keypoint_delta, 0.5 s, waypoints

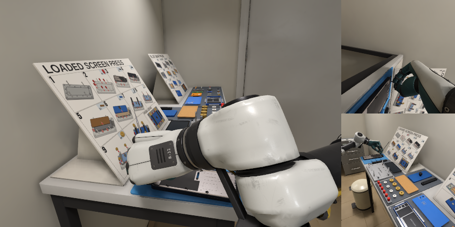R -52 212 300, -19 59 78, -97 0 -23, 0, tips 14 41 123, 23 51 125, 7 53 124, -10 43 56, -22 42 51. Base. Camera 240, -2 31 95, 100 6 0

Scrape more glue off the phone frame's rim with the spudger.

R506502495487499498479499492t504514495i499494498m499493497r500499500l500500500 B500500500
